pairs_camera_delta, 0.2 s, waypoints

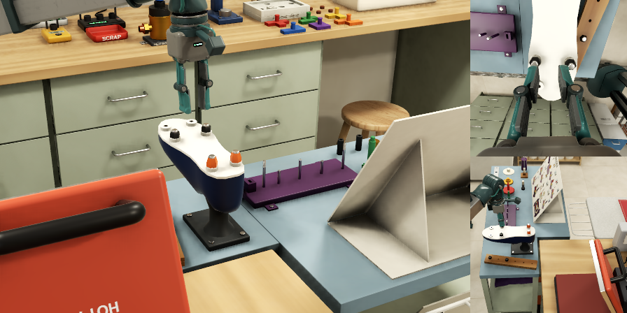R -73 -97 1230, 4 93 38, -85 23 -48, 26. Base. Camera 667, 1 -90 -44

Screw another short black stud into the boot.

position x=-50 y=+18 z=-33 rotation rx=-2.6 ry=-28.8 rz=-17.5 | base forward=+0 left=+0 turn_left=+0.0
